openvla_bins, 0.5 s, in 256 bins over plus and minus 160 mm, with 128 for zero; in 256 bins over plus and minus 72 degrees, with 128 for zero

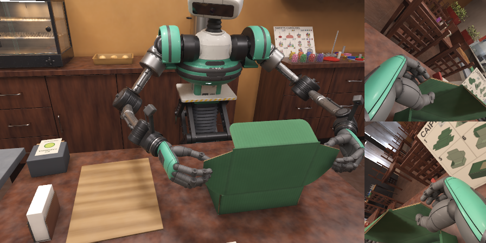R 62 115 621, 99 16 1, -9 60 -79, 29, tips 15 25 124, 21 68 125, 4 69 125, -13 68 122, -27 71 109. L 428 97 686, -91 29 -29, -41 -57 71, 30, tips 15 -26 124, 21 -71 126, 4 -70 125, -13 -68 121, -27 -71 109. Base. Camera 1331, 2 -90 -44

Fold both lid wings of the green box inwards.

129 128 128 128 128 128 36 128 131 128 128 121 128 128 122 128 128 122 128 128 122 128 128 129 127 128 128 128 38 128 124 128 128 135 128 128 134 128 128 134 128 128 134 128 128 128 128
